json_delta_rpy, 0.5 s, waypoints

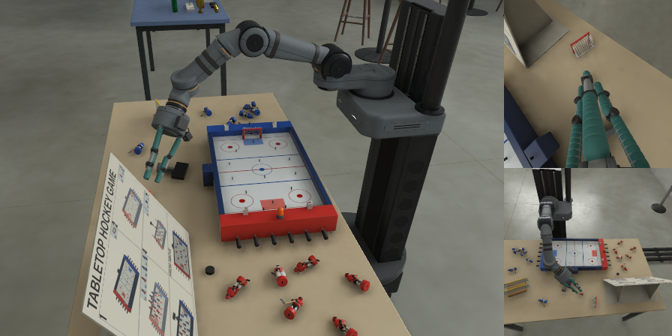R 813 222 60, 41 61 -67, 91 -21 37, 27. Base. Camera 723 1236 739, -16 -82 -55, -98 19 1

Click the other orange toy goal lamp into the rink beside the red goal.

{"arm": {"position": {"x": 10.1, "y": 12.5, "z": -34.8}, "rotation": {"roll": 0.3, "pitch": -0.5, "yaw": 0.9}}, "base": {"forward": 0.0, "left": 0.1, "turn_left": 0.0}}
